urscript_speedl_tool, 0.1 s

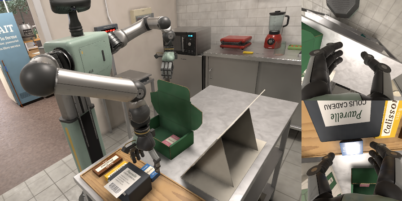R -78 579 620, 0 100 0, -71 1 70, 90, tips 0 -55 146, 23 53 147, 0 53 147, -23 53 147. L 69 430 1218, -8 99 -15, 41 17 89, 46, tips 0 33 145, 23 -31 146, 0 -31 147, -23 -31 146. Base. Camera 1516, -5 44 90, 99 11 0

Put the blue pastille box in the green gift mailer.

speedl(in_tool([0.001, 0.000, 0.114, 0.00, 0.00, 0.00]), a=5) # right
rq_move(72) # right
set_thumb([0.000, 0.000, 0.000]) # right
set_index([0.000, 0.000, 0.000]) # right
set_middle([0.000, 0.000, 0.000]) # right
set_ring([0.000, 0.000, 0.000]) # right
speedl(in_tool([0.000, 0.000, 0.000, 0.00, 0.00, 0.00]), a=5) # left
rq_move(162) # left
set_thumb([0.000, 0.000, 0.000]) # left
set_index([0.000, 0.000, 0.000]) # left
set_middle([0.000, 0.000, 0.000]) # left
set_ring([0.000, 0.000, 0.000]) # left
set_base([0.000, 0.000, 0.00])
